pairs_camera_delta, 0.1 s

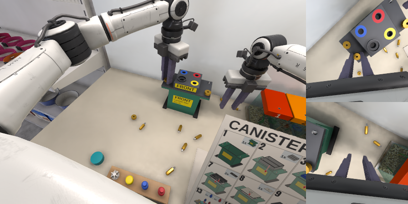R 325 16 564, 0 66 75, 99 9 -8, 39. L 59 -99 560, 0 66 75, 59 61 -53, 24. Base. Head 23 49. Camera 512, 0 -66 -75

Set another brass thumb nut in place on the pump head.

R: position x=+0 y=+0 z=+0 | L: position x=+0 y=+0 z=+1 rotation rx=+0.0 ry=-0.2 rz=-0.2 grip=+10 | base forward=+0 left=+0 turn_left=+0.0
